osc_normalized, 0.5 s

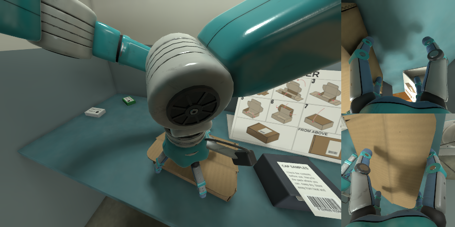R 326 52 901, 30 -3 -95, -59 78 -21, 126, tips 0 -73 123, 73 0 123, 0 73 123, -73 0 123. L 542 49 835, 11 -31 -94, 79 61 -11, 125, tips 0 69 123, 69 0 123, 0 -69 123, -69 0 123. Base. Head 21 35. Camera 159 31 1142, 77 29 -57, 35 -94 0

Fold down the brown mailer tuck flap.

[0.229, -0.025, -0.017, -0.014, -0.045, -0.008, -0.92, 0.000, 0.000, 0.000, 0.000, 0.000, 0.000, 0.000, -0.004, 0.006, 0.000, 0.000, 0.000, -0.006, 0.005, 0.004, 0.000, 0.000, 0.000, -1.00, 0.000, 0.000, 0.000, 0.007, 0.000, 0.003, 0.000, -0.010, -0.004, 0.000, 0.000, 0.000, 0.000, 0.000, 0.000, 0.000, 0.000]
